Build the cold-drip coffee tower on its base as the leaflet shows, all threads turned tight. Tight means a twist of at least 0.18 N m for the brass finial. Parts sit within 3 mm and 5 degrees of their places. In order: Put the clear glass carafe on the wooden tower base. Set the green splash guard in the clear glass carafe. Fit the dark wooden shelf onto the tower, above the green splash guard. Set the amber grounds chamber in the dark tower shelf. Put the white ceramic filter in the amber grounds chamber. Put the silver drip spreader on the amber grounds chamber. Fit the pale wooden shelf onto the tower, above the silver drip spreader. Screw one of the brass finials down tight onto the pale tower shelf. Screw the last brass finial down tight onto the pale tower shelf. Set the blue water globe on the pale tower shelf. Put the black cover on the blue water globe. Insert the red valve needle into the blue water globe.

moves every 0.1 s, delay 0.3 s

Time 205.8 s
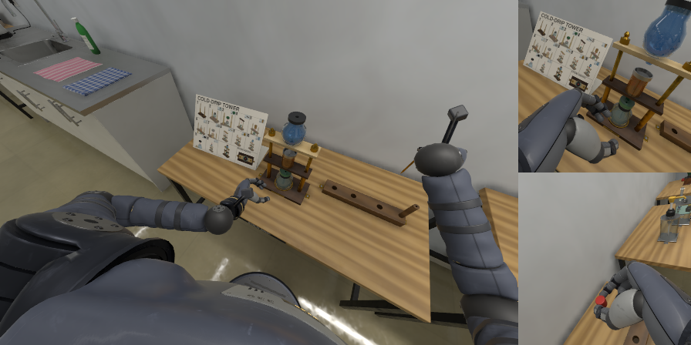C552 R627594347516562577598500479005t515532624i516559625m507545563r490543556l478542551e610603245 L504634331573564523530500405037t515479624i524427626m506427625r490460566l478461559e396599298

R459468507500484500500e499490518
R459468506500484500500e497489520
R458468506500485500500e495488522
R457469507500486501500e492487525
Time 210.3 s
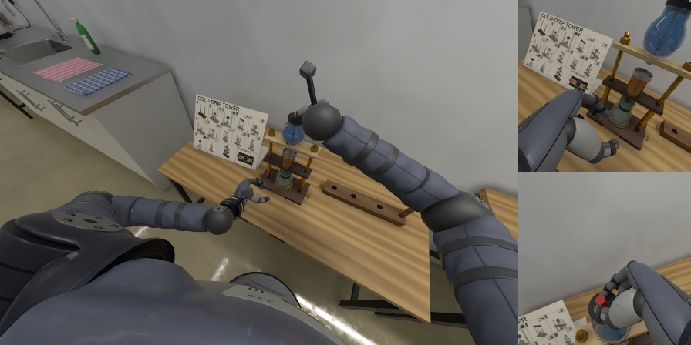C552 R531580371458562566585501553005t515532624i516559625m507545563r490543556l478542551e593577285 L504634331573564523530500405037t515479624i524427626m506427625r490460566l478461559e396599298

Rt501500500i500499500
Rt500499500i500501500
R501499498t500498500i500503500
R505493491t500497500i500504500
R510485484t500494500i500507500m500500502r500499502l500499501
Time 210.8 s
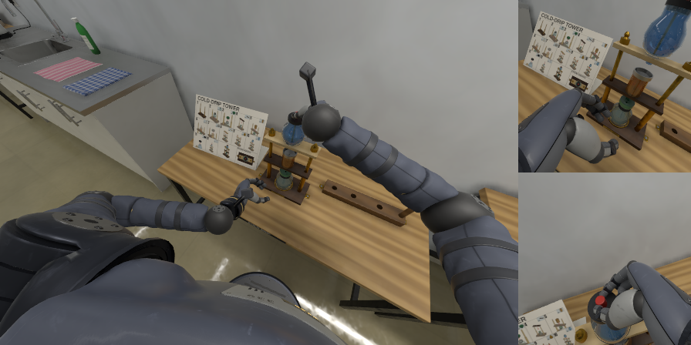C552 R531580371458563566585501552007t516531624i516560626m507545563r490543556l478542551e593577285 L504634331573564523530500405037t515479624i524427626m506427625r490460566l478461559e396599298

R512478481t500496500m500497504r500496504l501497503
R512475481m500500505r500499505l501498505e513488496
R512471480500500499500t500492500i500509500m500500506r500499503l500499503e513484497
R512467480499500499500t500484500i500517500m500500506r500501505l500500502e512482498
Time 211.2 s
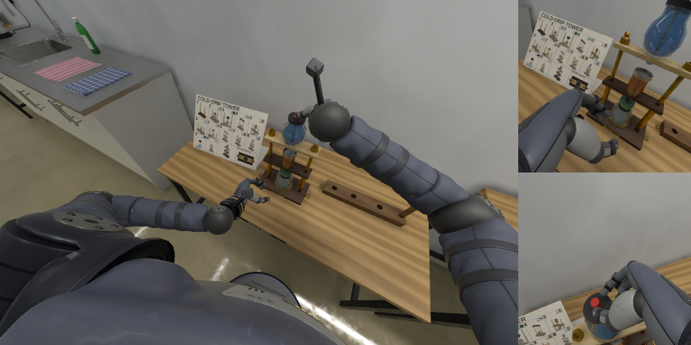C552 R534576366458562566585501552014t515527624i516566626m507545564r490543557l478541551e596577284 L504634331573564523530500405037t515479624i524427626m506427625r490460566l478461559e396599298

R512466481499500499500t500477500i500522500m499500506l500500502e510482499
R511467482499500499500e507483500
R509475486499500499500m500500502r500500502e505485500
R506483492l501500502
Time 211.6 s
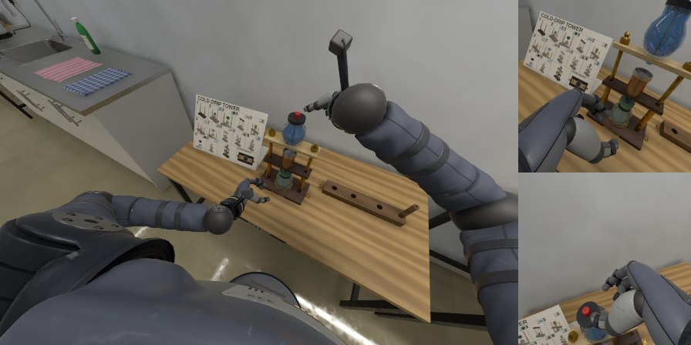C552 R539563358459563566585501552031t515516625i515579626m507544571r490541562l478539555e601571283 L504634331573564523530500405037t515479624i524427626m506427625r490460566l478461559e396599298

R502492496r500499501
R500497499r500499501
Rl500500501
Rl500500501
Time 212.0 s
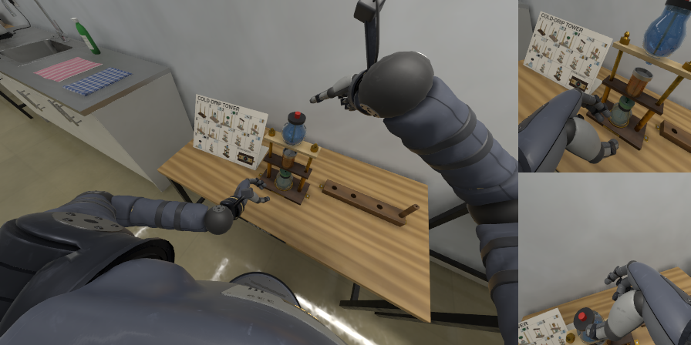C552 R542553353460564565585500552051t515502624i515591626m506544574r490541565l479539558e604564283 L504634331573564523530500405037t515479624i524427626m506427625r490460566l478461559e396599298

hold
hold
hold
hold
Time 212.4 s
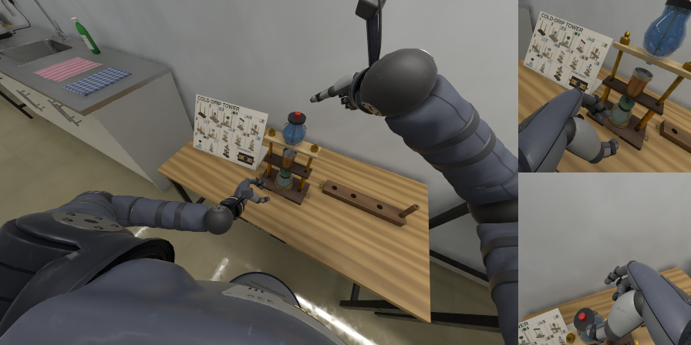C552 R542553353460564565585500552051t515501624i515591626m507544574r490540566l479539559e604564283 L504634331573564523530500405037t515479624i524427626m506427625r490460566l478461559e396599298

hold
hold
hold
hold
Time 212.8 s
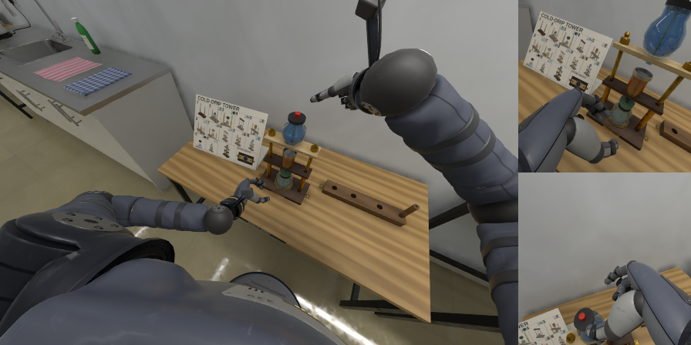C552 R542553353460564565585500552051t515501624i515591626m507544574r490540566l479539559e604564283 L504634331573564523530500405037t515479624i524427626m506427625r490460566l478461559e396599298

done
